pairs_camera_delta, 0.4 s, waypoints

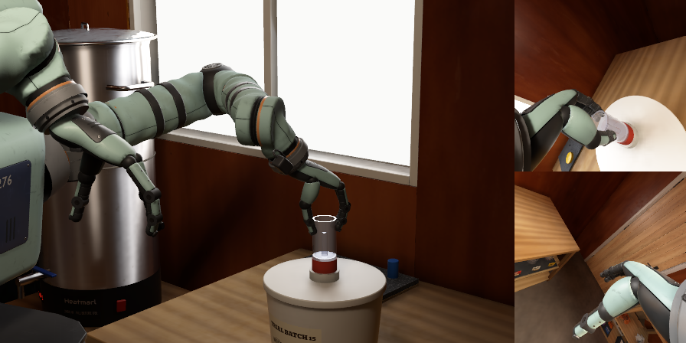R -152 50 870, 1 97 24, 92 8 -39, 81, tips 13 -10 103, 18 89 104, 3 90 105. L 107 86 1289, 4 97 23, -93 12 -35, 30, tips 14 -19 104, 16 -61 105, 2 -61 104. Base. Camera 638, -2 -97 -24

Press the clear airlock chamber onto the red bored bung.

R: position x=+2 y=+0 z=+0 | L: position x=+0 y=-6 z=-1 rotation rx=+0.2 ry=-0.4 rz=+1.2 grip=-14 thumb thumb_x=+3 thumb_y=-34 thumb_z=-14 index index_x=+1 index_y=+24 index_z=-8 middle middle_x=+1 middle_y=+13 middle_z=-4 | base forward=+0 left=+0 turn_left=+0.0
